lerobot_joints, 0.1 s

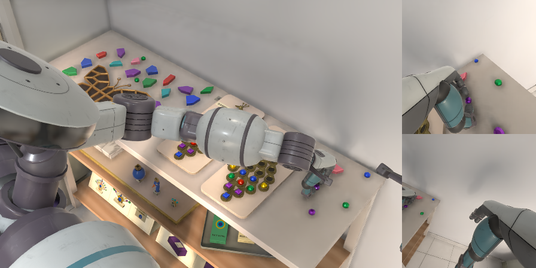R joints -22 112 44 113 73 -52 51, 719 -381 264, 0 0 -100, 100 0 0, 119, tips 21 -14 152, 30 130 154, 6 130 155. L joints 85 19 -73 86 25 -81 72, 822 -48 1, 0 1 -100, -99 -14 0, 14, tips 24 -34 133, 26 -82 135, 9 -54 93. Torso joints 447. Base. Camera 2 -543 1083, 45 56 -69, 77 -64 -1
{"right_j1.pos": -22.1, "right_j2.pos": 112.4, "right_j3.pos": 44.4, "right_j4.pos": 113.1, "right_j5.pos": 72.7, "right_j6.pos": -51.7, "right_j7.pos": 50.9, "right_grip.pos": 100, "right_thumb_x.pos": 21.3, "right_thumb_y.pos": -13.5, "right_thumb_z.pos": 151.9, "right_index_x.pos": 30.0, "right_index_y.pos": 129.6, "right_index_z.pos": 153.6, "right_middle_x.pos": 5.7, "right_middle_y.pos": 130.2, "right_middle_z.pos": 154.5, "left_j1.pos": 85.1, "left_j2.pos": 18.7, "left_j3.pos": -73.0, "left_j4.pos": 86.3, "left_j5.pos": 25.2, "left_j6.pos": -81.3, "left_j7.pos": 71.9, "left_grip.pos": 12, "left_thumb_x.pos": 24.1, "left_thumb_y.pos": -33.7, "left_thumb_z.pos": 133.0, "left_index_x.pos": 25.7, "left_index_y.pos": -82.4, "left_index_z.pos": 135.0, "left_middle_x.pos": 8.9, "left_middle_y.pos": -53.9, "left_middle_z.pos": 92.8, "t1.pos": 447.2, "forward.pos": 0.0, "left.pos": 0.0, "turn_left.pos": 0.0}

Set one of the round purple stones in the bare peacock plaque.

{"right_j1.pos": -22.3, "right_j2.pos": 112.5, "right_j3.pos": 44.4, "right_j4.pos": 113.1, "right_j5.pos": 72.7, "right_j6.pos": -51.6, "right_j7.pos": 51.0, "right_grip.pos": 100, "right_thumb_x.pos": 21.2, "right_thumb_y.pos": -13.5, "right_thumb_z.pos": 151.9, "right_index_x.pos": 30.0, "right_index_y.pos": 129.5, "right_index_z.pos": 153.6, "right_middle_x.pos": 5.7, "right_middle_y.pos": 130.2, "right_middle_z.pos": 154.5, "left_j1.pos": 85.1, "left_j2.pos": 18.7, "left_j3.pos": -73.7, "left_j4.pos": 86.0, "left_j5.pos": 25.3, "left_j6.pos": -80.7, "left_j7.pos": 72.3, "left_grip.pos": 12, "left_thumb_x.pos": 24.4, "left_thumb_y.pos": -33.1, "left_thumb_z.pos": 133.0, "left_index_x.pos": 25.7, "left_index_y.pos": -82.3, "left_index_z.pos": 135.0, "left_middle_x.pos": 8.9, "left_middle_y.pos": -54.2, "left_middle_z.pos": 92.4, "t1.pos": 448.0, "forward.pos": 0.0, "left.pos": 0.0, "turn_left.pos": 0.0}
